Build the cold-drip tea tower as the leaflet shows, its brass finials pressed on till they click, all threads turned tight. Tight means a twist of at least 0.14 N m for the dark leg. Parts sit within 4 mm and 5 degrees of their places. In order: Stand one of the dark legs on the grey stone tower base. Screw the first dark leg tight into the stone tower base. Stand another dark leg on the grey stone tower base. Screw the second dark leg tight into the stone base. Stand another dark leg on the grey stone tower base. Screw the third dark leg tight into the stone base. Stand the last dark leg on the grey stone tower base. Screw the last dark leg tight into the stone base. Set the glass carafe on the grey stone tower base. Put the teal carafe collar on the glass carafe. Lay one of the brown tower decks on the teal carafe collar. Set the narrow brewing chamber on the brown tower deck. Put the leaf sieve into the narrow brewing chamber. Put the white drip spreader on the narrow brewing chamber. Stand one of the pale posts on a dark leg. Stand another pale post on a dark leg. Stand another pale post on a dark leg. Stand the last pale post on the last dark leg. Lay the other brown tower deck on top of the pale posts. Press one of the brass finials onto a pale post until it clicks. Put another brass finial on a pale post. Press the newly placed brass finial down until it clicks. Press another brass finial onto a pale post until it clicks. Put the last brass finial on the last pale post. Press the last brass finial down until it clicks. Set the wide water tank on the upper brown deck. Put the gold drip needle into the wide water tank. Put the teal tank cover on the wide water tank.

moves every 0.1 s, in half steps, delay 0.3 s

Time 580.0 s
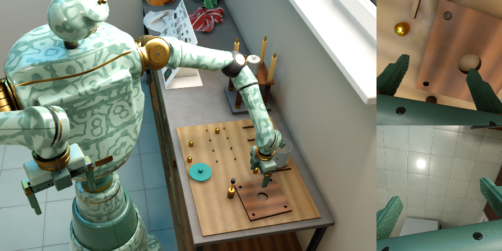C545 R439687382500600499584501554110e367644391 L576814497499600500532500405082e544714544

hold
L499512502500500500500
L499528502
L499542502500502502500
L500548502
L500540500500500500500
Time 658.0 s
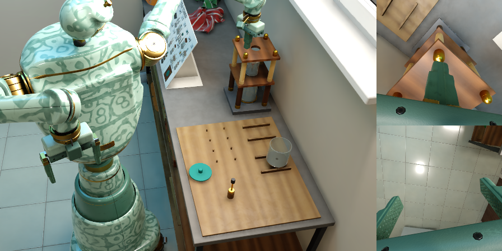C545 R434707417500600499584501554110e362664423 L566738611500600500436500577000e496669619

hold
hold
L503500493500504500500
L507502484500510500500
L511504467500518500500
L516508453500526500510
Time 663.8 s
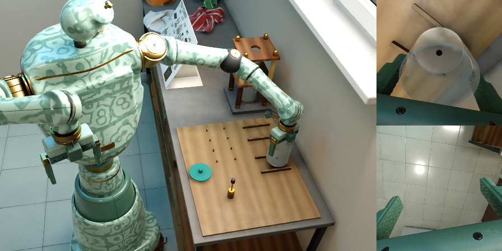C545 R434707417499600499584501554110e362664423 L601804530500600501582500557089e545723570

L481392496
L481390496
L481390496
L479390497
L479392497
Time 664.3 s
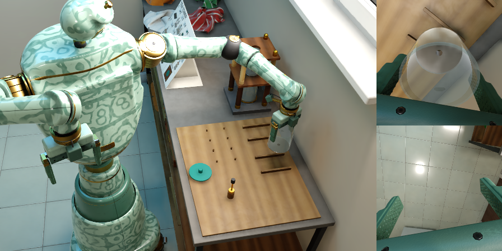C545 R434707417499600499584501554110e362664423 L597780530500600500582500558089e545713579

L479392497
L481392496
L481390496
L479392497
L478392495
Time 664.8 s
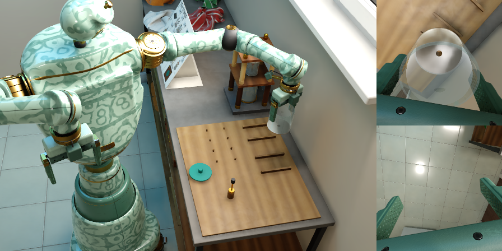C545 R434707417499600499584501554110e362664423 L592752529500600500582500558089e544707582

L483400496
Re500500500 L485412495e504462483
Re498500500 L489436496e500460492
L491458498e497468497
L496478501e496482501
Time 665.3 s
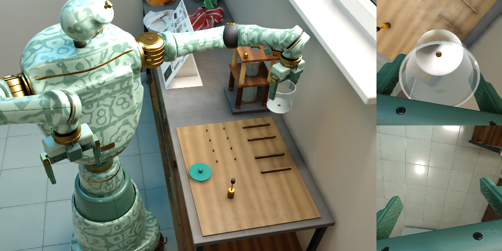C545 R434707417499600499584501554110e362664423 L588726528500600500582500557089e545701578

hold
hold
hold
B500500501
B501500507
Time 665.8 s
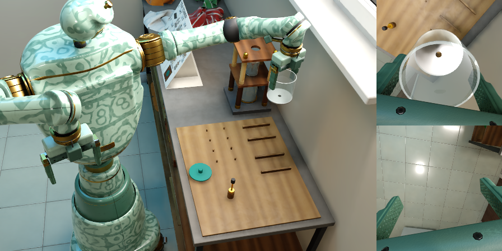C545 R434707417499600499584501554110e362664423 L586719528500600500582500557088e545697577

B502501519
B503501533
B505501546
B506501557
B507502566
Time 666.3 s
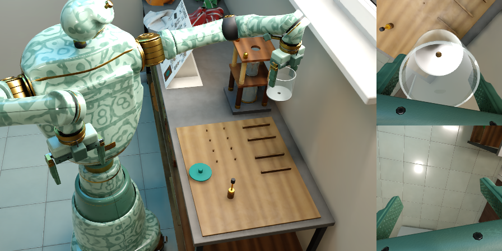C545 R440707418500600499581501558110e368664420 L587719536500600500579500561088e543697584

B507503573
B508503577
B508502579
B508502577
B507502572
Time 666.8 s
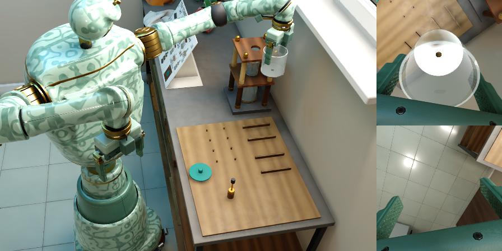C545 R469707425500600499565501576110e399664410 L584719575500600500562500578088e530697611

B506502565
L498498500 B505502555
B505502544
B504501530
B502500516
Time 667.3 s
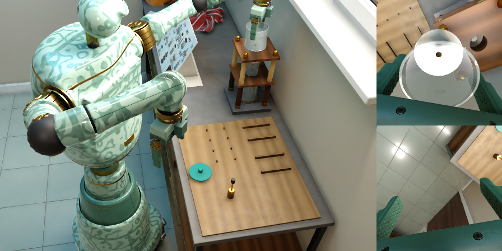C545 R496707440500600499544501590110e432664408 L571719613500600500541500591088e509697634

hold
hold
hold
hold
hold
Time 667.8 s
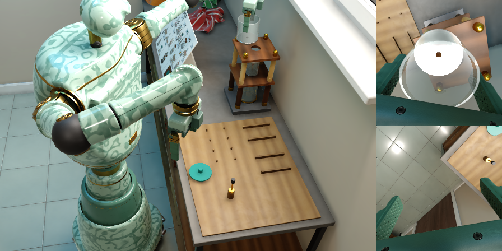C545 R502707444500600499539501592110e440664409 L566719621500600500536500593088e504697639

L500496500500496500500
L503496503500490500500
L508498507500482500500
L512500509500476500500e504492495
L515500512500470500500e502484494
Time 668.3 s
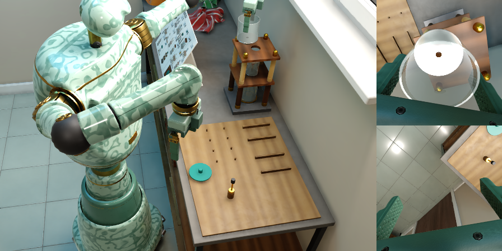C545 R502707444500600499539501592110e440664409 L567719621500600500533500595088e505696639

L516498513501466498500e502484494
L516500513501464498500e505488493
L518502514500464500500
L518506515500464500500
L518508515500464500500
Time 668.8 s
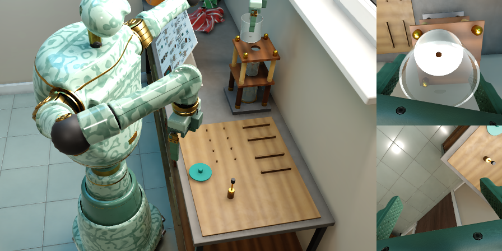C545 R502707444500600499539501592110e440664409 L571720624500600500506500600088e506694637

L518512514500464500500
L521516512500464500500
L521524512501466498500
L519528512501470498500
L513524510500480500500
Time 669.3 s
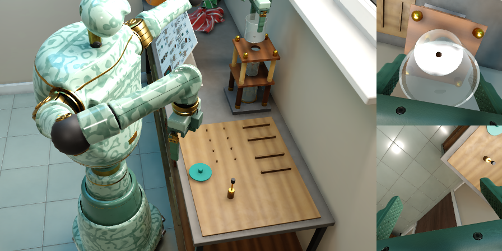C545 R502707444500600499539501592110e440664409 L576723628500600500473500596088e509693634

L508514507500488500500
L503506503500494500500
hold
hold
hold
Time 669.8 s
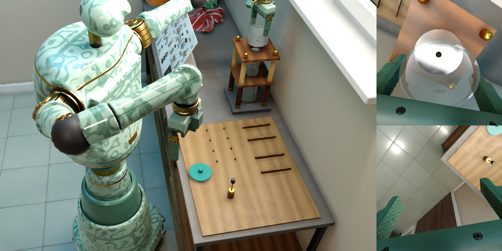C545 R502707444500600499539501592110e440664409 L580729630500600500457500590088e511694633

hold
L498496499
L496496499
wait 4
L497500501499500502500
L497502501
L499504502499500504500
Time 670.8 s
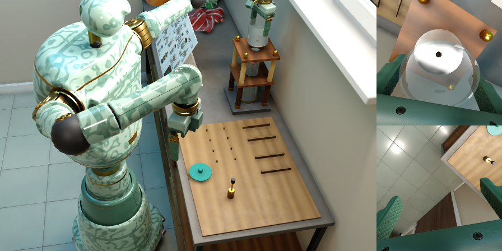C545 R502707444500600499539501592110e440664409 L580729630500600500457500590088e510694633

L499504502499500504500
L499506502499500504500
L497506501
L498506499
L498508499
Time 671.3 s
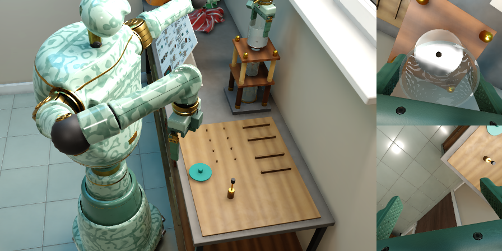C545 R502707444500600499539501592110e440664409 L580730631497600499457500590088e512694632

L498508499
L497508501
L498506499
L498508499
L500508500
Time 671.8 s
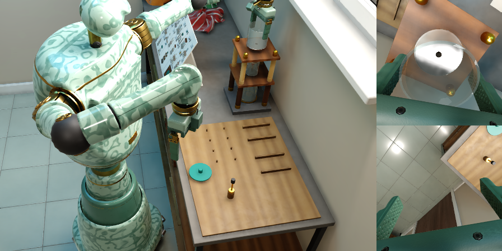C545 R502707444500600499539501592110e440664409 L580733631496600499457500590088e511695632

L500508500
L498506499
L498506499
L497506501
L497504501
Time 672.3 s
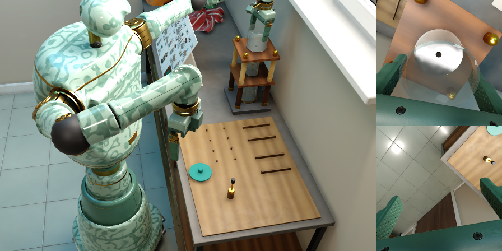C545 R502707444500600499539501592110e440664409 L580736631496600499457500590088e511696633

L498496499
hold
hold
L497498501
hold
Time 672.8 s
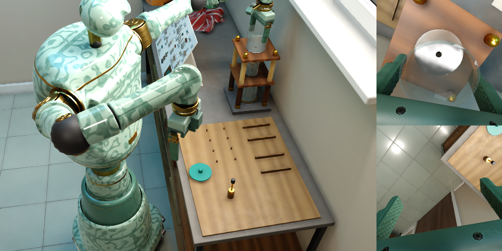C545 R502707444500600499539501592110e440664409 L580737630496600499457500590088e511697633

hold
L500496500500500500520
L500498500
L497500501
hold
hold
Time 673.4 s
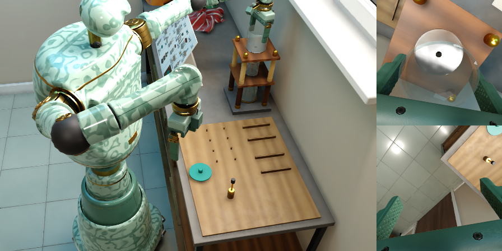C545 R502707444500600499539501592110e440664409 L580737631496600498457500590109e511697633

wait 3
L500500500
hold
L501498498
hold
L500498500
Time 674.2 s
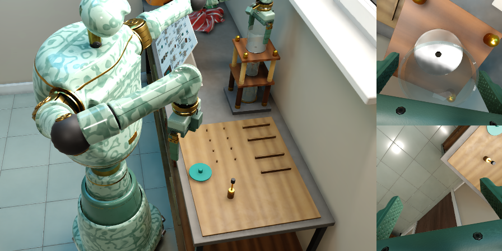C545 R502707444500600499539501592110e440664409 L580737631496600499457500590108e511697633

hold
L500492500
L498478499
L497452497
L495426492
L487420467500504500500
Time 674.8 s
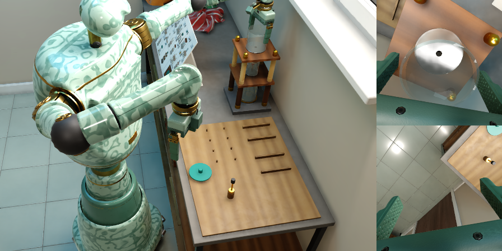C545 R502707444500600499539501592110e440664409 L580735631496600498457500590108e511696633

L476432435502510501500
L472456407502516501500
L473480393500520500488
L475502387499520502500
L478516386499520502490
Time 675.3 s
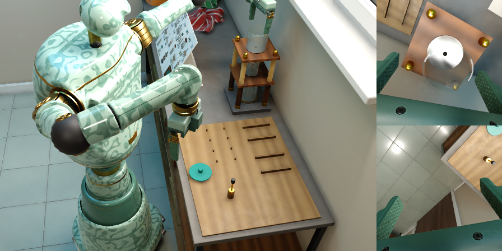C545 R502707444500600499539501592110e440664409 L576718619497600500463499593108e511689631

L479534389499520502500
L479548393498518499490
L480560398498518499500
L480562402498518499491
L481564400497518501500
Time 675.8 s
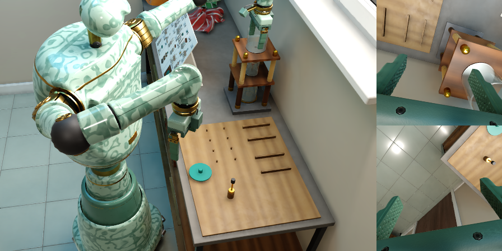C545 R502707444500600499539501592110e440664409 L570724591497600501479499598078e514690628

L481564400497516501491
L482564398498516499500
L481564400498518499491
L479562400498518499500
L479562400498518499491
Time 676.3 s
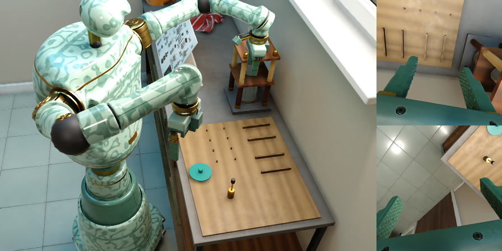C545 R502707444500600499539501592110e440664409 L565740566497600501494499600060e521694620

L481564400498518499500
L481564400498518499500
L481564400497518497500
L480564402497518497500
L478564401498516499500
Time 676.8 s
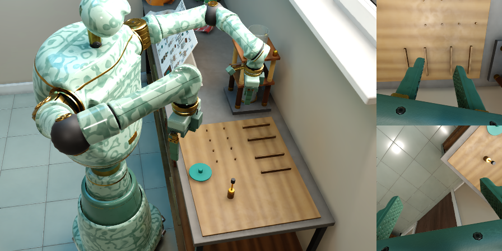C545 R502707444500600499539501592110e440664409 L561756540497600501510499600042e530700604

L479562400498516499500
L479564400498518499500
L481564400498518499500
L481564400499518497500
L481564400497518497500
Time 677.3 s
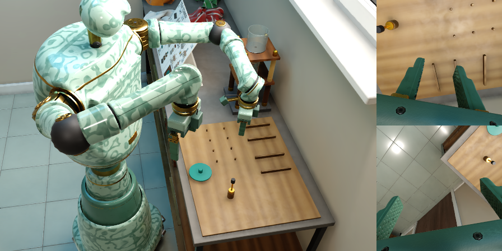C545 R502707444500600499539501592110e440664409 L556772515498600501525499597042e534709583

L481564407497516497500
L482564418498514499500
L485554438498512499500
L490542460498508499500
L495524481
